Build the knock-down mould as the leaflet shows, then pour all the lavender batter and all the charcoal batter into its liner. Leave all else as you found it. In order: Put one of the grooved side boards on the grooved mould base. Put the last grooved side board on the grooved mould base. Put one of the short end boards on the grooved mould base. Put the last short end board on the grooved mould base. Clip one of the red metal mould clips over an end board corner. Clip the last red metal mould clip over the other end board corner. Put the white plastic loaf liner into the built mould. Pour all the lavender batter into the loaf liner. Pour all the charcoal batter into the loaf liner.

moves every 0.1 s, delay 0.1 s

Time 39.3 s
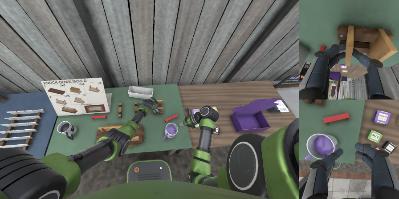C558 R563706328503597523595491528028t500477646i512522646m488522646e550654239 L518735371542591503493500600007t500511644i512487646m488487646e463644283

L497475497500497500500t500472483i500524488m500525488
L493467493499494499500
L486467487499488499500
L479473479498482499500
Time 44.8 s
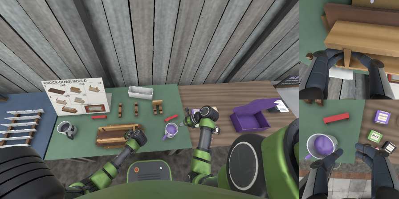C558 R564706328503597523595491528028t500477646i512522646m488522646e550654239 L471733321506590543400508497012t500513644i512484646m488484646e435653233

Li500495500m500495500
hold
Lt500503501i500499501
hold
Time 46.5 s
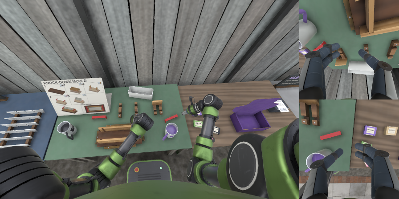C558 R569698345504596528596489524028t500477646i512522646m488522646e555654253 L488708334517595525406508534046t500532645i512469647m488469647e442655243

R499499499 L533478527492524501500
L531479526492523501500
L526482521493519500500
L519486516495514500500
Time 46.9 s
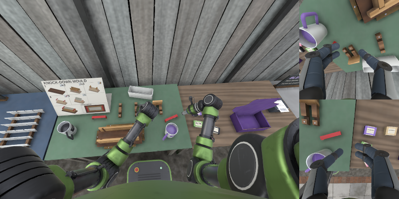C558 R569698346504596528596488524028t500477646i512522646m488522646e555654253 L498702342521597511418511556046t500532645i512469647m488469647e451654254

L511491508498508500500
L505495503499504500500
hold
hold
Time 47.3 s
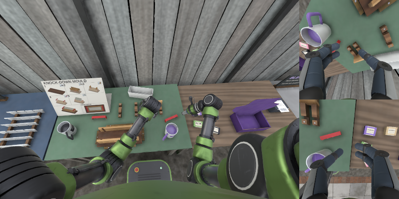C558 R569698345504596528596489524028t500477646i512522646m488522646e555654253 L502699345521598505424513564046t500532645i512469647m488469647e455652260

hold
hold
R499501500 L499501500
R499506499e500507501 L499506499e500507500
R499514499e500515501 L499514499e500515500
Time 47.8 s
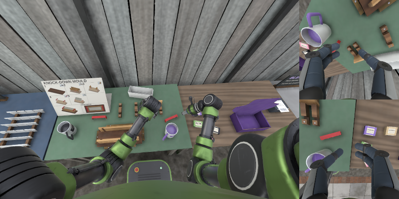C558 R569698346504596528596489524028t500477646i512522646m488522646e555654253 L502699345521598505424513564046t500532645i512469647m488469647e455652261

R500523498e500523501 L499523499e500523500
R500530499e500527501 L499531499e500527500
R500532499e500528501 L500532499e500528500
R499532499e500528500 L500532499e500528500
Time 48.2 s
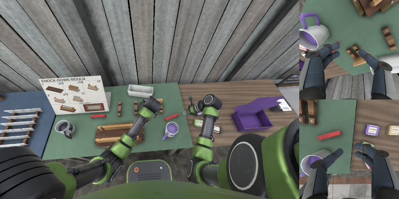C558 R569699346504596528596489524028t500477646i512522646m488522646e555653253 L502700346521598505424513564046t500532645i512469647m488469647e455651261

R499529499e500528500 L500529499e500528500
R499527499e500528501 L499527499e500528500
R499527499e500528501 L499527499e500528500
R499527499e500528501 L499527499e500528500
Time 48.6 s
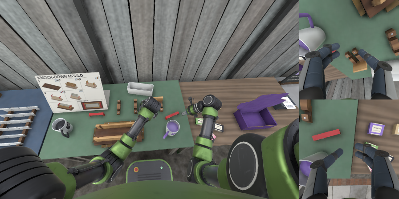C558 R569700346504596528596489524028t500477646i512522646m488522646e555653253 L502701345521598505424513564046t500532645i512469647m488469647e455651260

R499527499e500528501 L499527499e500528500
R500527499e500528501 L499527499e500528500
R500523499e500528501 L499523499e500528500
R500517499e501525502 L500517499e501525501
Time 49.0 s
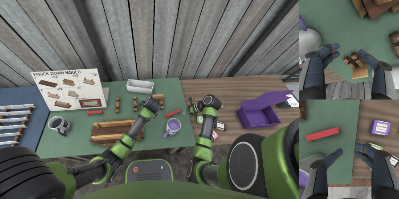C558 R569700346504596528596489524028t500477646i512522646m488522646e555654253 L502701345521598505424513564046t500532645i512469647m488469647e455652260

hold
L500503499
hold
hold
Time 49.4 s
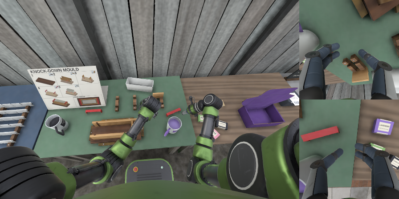C558 R569698346504596528596489524028t500477646i512522646m488522646e555654253 L502699345522598505424513564046t500532645i512469647m488469647e455652261

L501499504500503501500
L503498510501506502500
L507495521501511503500
L510494529501515504500
L513492536500519505500
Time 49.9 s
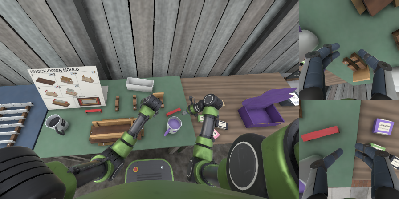C558 R569698346504596528596488524028t500477646i512522646m488522646e555655254 L503698348520598505428512568046t500532645i512469647m488469647e456652263

L514491539501522506500
L515490541501523506500
L515489541501523506500
L514489541501523506500
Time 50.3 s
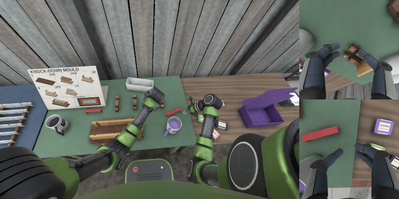C558 R569698346504596528596489524028t500477646i512522646m488522646e555654253 L508696360515599501444508583046t500532645i512469647m488469647e462648273

L514489541502523506500
L513490541502523506500
L514490541502523506500
L513491540502522506500
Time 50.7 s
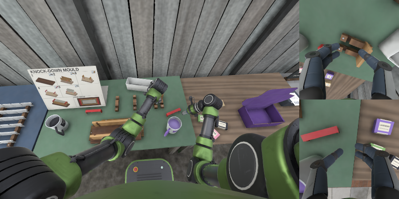C558 R569698345504596528596489524028t500477646i512522646m488522646e555654253 L512693374507600499467504594046t500532645i512469647m488469647e469642284

L511493538502521505500
L508500528502516503500
L504508518502510502500
L502510507
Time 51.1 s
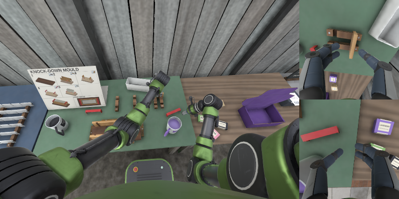C558 R569698345504596528596489524028t500477646i512522646m488522646e555654253 L517691387501600499491501600046t500532645i512469647m488469647e474633295

hold
hold
hold
hold
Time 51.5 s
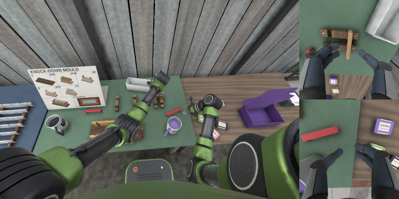C558 R569698345504596528596489524028t500477646i512522646m488522646e555654253 L517694388500600500493500600046t500532645i512469647m488469647e474633296

R499499499
L499500499t500496500i500505500m500505500
L500506499t500495500i500506500
L500513499t500495500m500505500
L500522499t500495500i500506500m500505500
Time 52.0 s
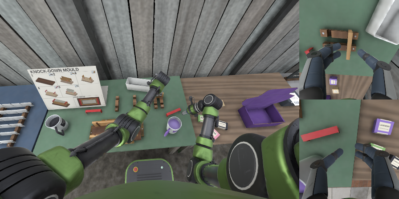C558 R569698345504596528596489524028t500477646i512522646m488522646e555654253 L517695388500600500493500600037t500528645i512474647m488473647e474632296

L500527499t500495500i500506500m500505500
L500527498t500495500i500506500m500505500
L500522498t500495500i500506500m500505500
L499513499t500495500i500506500m500505500
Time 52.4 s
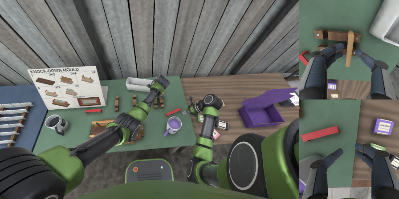C558 R569698345504596528596489524028t500477646i512522646m488522646e555654253 L518703388500600500493500600027t500523645i512479647m488478647e475631297

L499506499t500495500i500506500m500505500
Lt500495500i500506500m500505500
Lt500495500i500506500m500505500
Lt500495500i500506500m500505500
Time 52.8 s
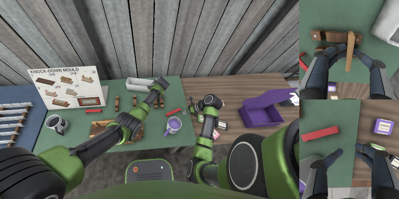C558 R569698345504596528596489524028t500477646i512522646m488522646e555654253 L518706388500600500493500600016t500517645i512486647m488483647e475631298

Lt500495500i500506500m500506500
Lt500499500i500502500m500506500
Lt500501500i500501499m500506500
Lt500492497i500508497m500505498
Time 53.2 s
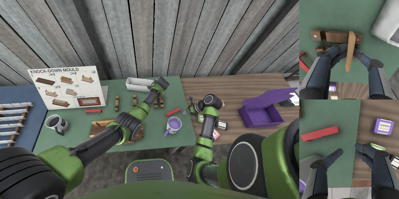C558 R569698345504596528596489524028t500477646i512522646m488522646e555654253 L518706388500600500493500600010t500515646i512489648m488489647e475631298

Lt500479490i500517492m500513493
Lt500469482i500525487m500521488
Lt500468480i500526486m500524487
hold
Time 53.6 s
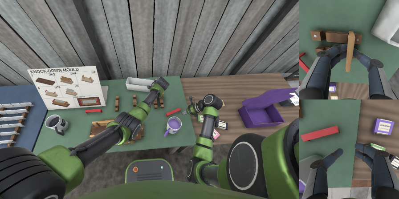C558 R569698345504596528596489524028t500477646i512522646m488522646e555654253 L518706388500600500493500600005t500512644i512490647m488490646e475631298

Lt500470482i500527485
L499494500t500471482
L499486500
L495476498500498500500
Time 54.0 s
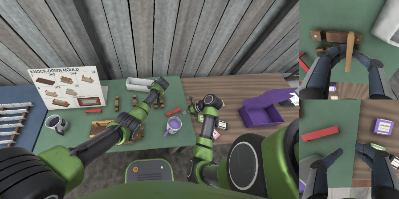C558 R569698345504596528596489524028t500477646i512522646m488522646e555654253 L518705388500600500493500600005t500512644i512490647m488490646e475631298

L488468494499495500500
L476468487499490499500
L461475478498484499500
L449482472498479499500
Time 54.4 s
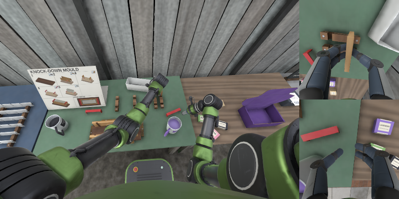C558 R569698345504596528596489524028t500477646i512522646m488522646e554654253 L513696386501600500487501599005t500512644i512490647m488489646e473634295

L442486469498476500500
L440488467498475500500
L439489466498475500500
L439489465498475500500
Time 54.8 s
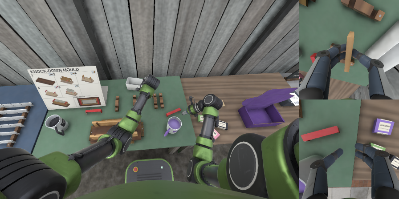C558 R569698345504596528596489524028t500477646i512522646m488522646e555654253 L493691376502600498459503591005t500512644i512490647m488489646e462644283

L439489465498475500500
L439488464498475500500
L440488464498475500500
L440488463498475500500
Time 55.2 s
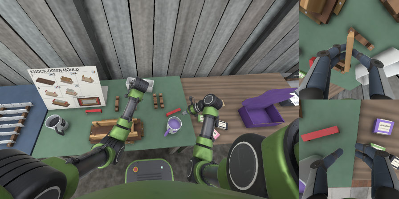C558 R569698345504596528596489524028t500477646i512522646m488522646e555654253 L474688365503600497436505577005t500512644i512490647m488489646e454649274

L440488462498475500500
L440488460498475500500t500472483m500525486
L441488459499475500500
L441488458499475500500
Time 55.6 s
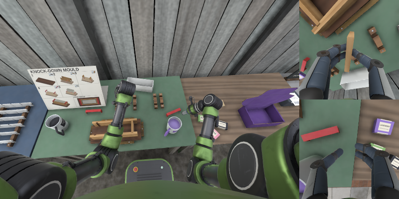C558 R569698345504596528596489524028t500477646i512522646m488522646e555654253 L455684353505600497417506556005t500512644i512490647m488489646e448652264

L442489456499475500500
L443490455499475501500
L444491453499475501500
L445492452500475501500
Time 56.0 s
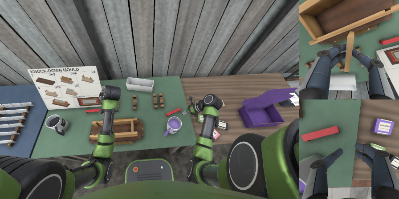C558 R570698346504596528596489524028t500477646i512522646m488522646e555654253 L439681341506600498406506535005t500512644i512490647m488489646e445654257

L445493451500475500500
L447495451500476500500
L449497452500477500500
L459503460500481501500
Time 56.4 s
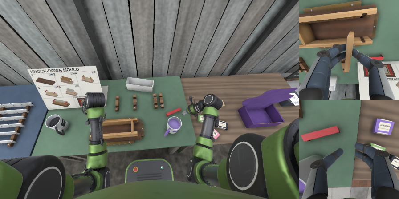C558 R570698346504596528596489524028t500477646i512522646m488522646e555654253 L422679326507600500401507508005t500512644i512490647m488489646e444655247

L472511472500487501500
L485514484
L493511493
hold
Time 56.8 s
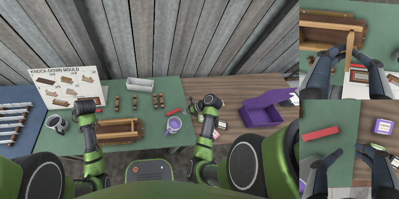C558 R570698346505596528596488524028t500477646i512522646m488522646e555655254 L413682318506600501400507494005t500512644i512490647m488489646e445654239

hold
hold
hold
L501504499499499499500
L502508499499498498500
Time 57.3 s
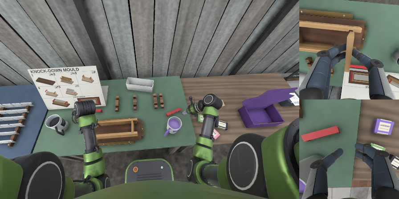C558 R570698346505596528596488524028t500477646i512522646m488522646e555654254 L412683317506600501400506494005t500512644i512490647m488489646e445654239

L501510499t500472484i500528485
L501510499500499498500
L500510498
L500510499
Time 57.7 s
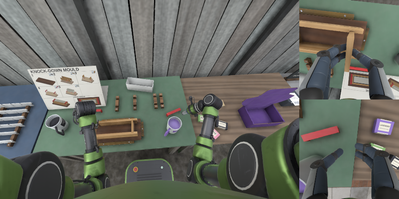C558 R570698346505596528596488524028t500477646i512522646m488522646e555654254 L413686317508600500401508492005t500512644i512490647m488489646e445654239

L500515499
L500521499
L500526499
L500528499
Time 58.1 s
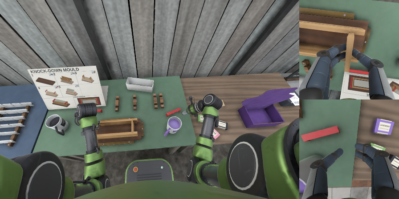C558 R570698346505596528596488524028t500477646i512522646m488522646e555654254 L413691317509600500401509492005t500512644i512490647m488489646e446654238

L500527499
L500524499
L500519499
L500514499
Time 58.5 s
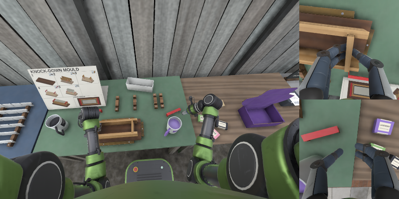C558 R570698346505596528596488524028t500477646i512522646m488522646e555654254 L413700317509600500401509492005t500512644i512490647m488489646e446654236

L500509499
L500504499
hold
hold
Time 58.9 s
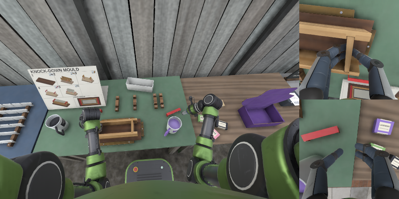C558 R569698346504596528596488524028t500477646i512522646m488522646e555655254 L413703318509600500401509492005t500512644i512490647m488489646e446654236

Lt500479490i500522490m500520490
Lt500493497i500508497m500507497
Lt500501500i500499500m500499500
Lt500502500i500498500m500498500
Lt500503500i500497500m500497500
Lt500503500i500496500m500496500
Lt500509501i500490500m500491500
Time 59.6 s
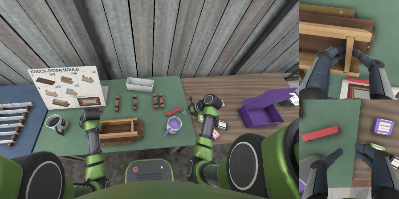C558 R570698346505596528596488524028t500477646i512522646m488522646e555654254 L413703317509600500401509492011t500515644i512487647m488487647e446654235

Lt500508501
Lt500505501i500494500m500494500
Li500498499m500498500
hold
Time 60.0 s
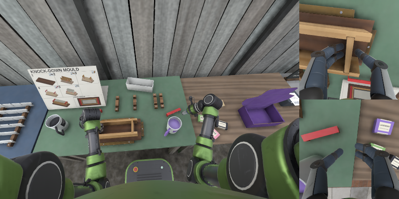C558 R569698346505596528596488524028t500477646i512522646m488522646e555654254 L413703317509600500401509492027t500523646i512479647m488479647e446654235

hold
R500499500501498499500 L500492499t500508500i500492500m500492500
R500498500502495497500 L500483499t500517500i500483500m500483500
R499496501505489495500 L501470500t500524500i500476500m500476500
R499495501507485493500 L504462504502500501500t500527500i500472500m500472500
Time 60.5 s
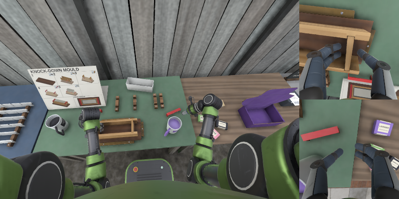C558 R570697346505595530596487526028t500477646i512522646m488522646e555654254 L413700317509600500401509492046t500532646i512469647m488469647e446654235

R499493502508482492500 L513463516508500502500t500528500i500471500m500471500
R499493503509480491500 L523469530514500504500t500528499i500474500m500471499
R498492503509479490500 L532478541520500504500t500520500i500479500m500482500
R498492503509479490500 L537485546522500504500t500513499i500486499m500487499
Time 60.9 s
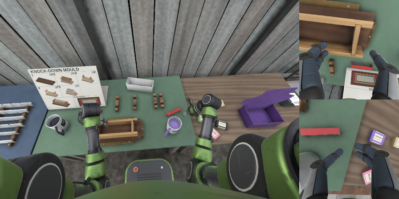C558 R569695347507592539587475543028t500477646i512522646m488522646e555655252 L417689323506599509400506493113t500566646i512436647m488435647e445654237

R499492503509479490500 L538490547524500504500t500506500
R499492503509479490500 L538493548524500504500
R499492503509479490500 L538495548524500504500t500501500
R498491503509478490500 L538495548524500504500
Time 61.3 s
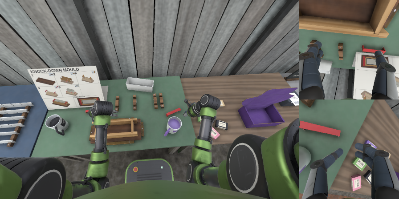C558 R569693349506587550571461559028t500477646i512522646m488522646e554655250 L429686339501594534400503494126t500575646i512426647m488426646e444654238

R498491503509478490500 L537496546524500503500
R499491503509478490500 L535496542522500503500
R499490503509479490500 L528497534518500502500
R499490503509479490500 L521498525514500502500
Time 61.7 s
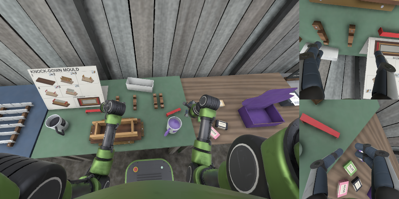C558 R568690350502581559550448569028t500477646i512522646m488522646e553655248 L441685355497583556400501494126t500575646i512426647m488426646e443654241

R498489504509479490500 L512498514
R498489504508479490500 L506499506
R498489504508479490500
R498489504508479490500
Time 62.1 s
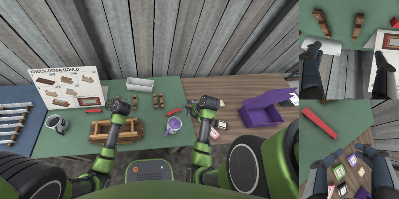C558 R568687352496575566527437573028t500477646i512522646m488522646e553654247 L445684360496577564400500494126t500575646i512426647m488426646e443655243

R498488504509478489500
R498488504509478489500
R498488503508478489500
R498488503508479490500
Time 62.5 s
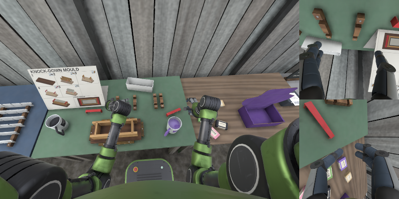C558 R567683354487569572498428569028t500477646i512522646m488522646e553654246 L445684360496577564400500494126t500575646i512426647m488426646e443655243

R499488503507480490500
R499489503507481490500
R499491503506484492500
R499493502505488494500
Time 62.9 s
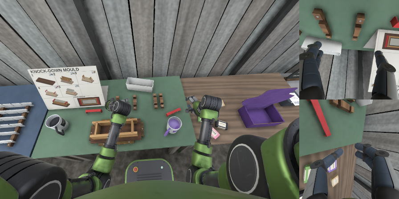C558 R566679355479565573478424562028t500477646i512522646m488522646e553654246 L445684360496577564400500494126t500575646i512426647m488426646e443655243

R499495501503493496500
hold
hold
hold
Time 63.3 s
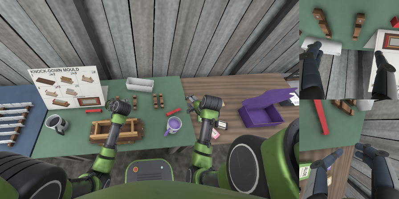C558 R566678356476564573470424557028t500477646i512522646m488522646e553654246 L445684360496577564400500494126t500575646i512426647m488426646e443655243

B500501500
B500508500
B500520500
B499534500
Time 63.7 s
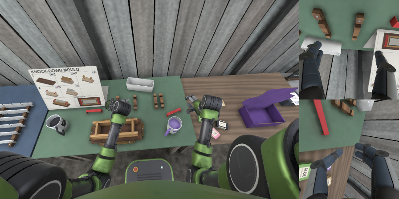C558 R565678356476564573470424557028t500477646i512522646m488522646e552654245 L444684360496577564400500494126t500575646i512426647m488426646e443655243

B499547500
B499557500
B500562500
B499562500
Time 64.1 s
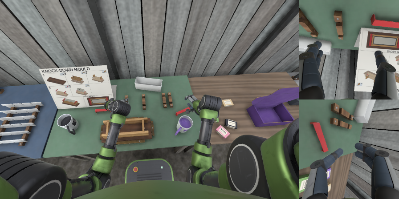C558 R565678356476564573470424557028t500477646i512522646m488522646e555654246 L444684360496577564400500494126t500575646i512426646m488426646e446655243

B499559500
B499553500
B500544500
B500532500
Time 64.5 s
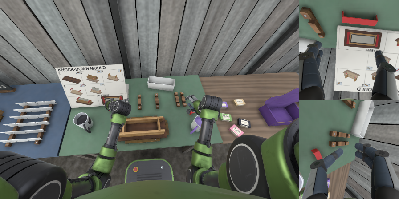C558 R567678356476564573470424557028t500477646i512522646m488522646e556654246 L446684360496577564400500494126t500575646i512426646m488426646e447655243

B500517500
hold
hold
hold
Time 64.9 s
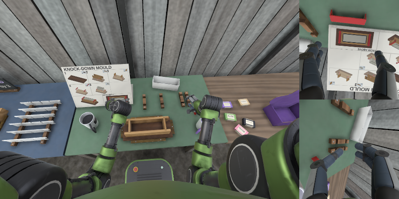C558 R567678356476564573470424557028t500477646i512522646m488522646e554654246 L446684360496577564400500494126t500575646i512426646m488426646e445655243

hold
hold
hold
hold
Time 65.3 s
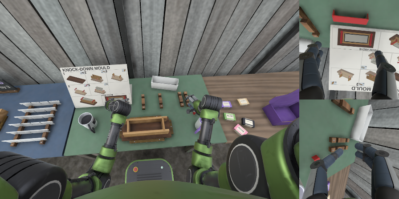C558 R566678356476564573470424557028t500477646i512522646m488522646e552654246 L445684360496577564400500494126t500575646i512426646m488426646e443655243

hold
hold
L502505499
L502512499499500500500
